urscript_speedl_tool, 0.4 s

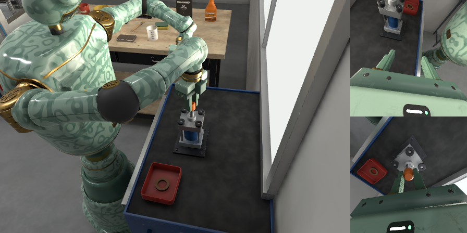R 26 601 650, 0 100 0, 63 0 78, 25. L -16 643 886, -18 64 -75, -97 -1 22, 70. Base. Camera 795, -4 71 70, 100 5 0

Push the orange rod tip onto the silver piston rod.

speedl(in_tool([0.001, 0.000, 0.012, 0.00, 0.00, 0.00]), a=5) # right
rq_move(221) # right
speedl(in_tool([0.000, 0.000, 0.000, 0.00, 0.00, 0.00]), a=5) # left
rq_move(93) # left
set_base([0.000, 0.000, 0.000])
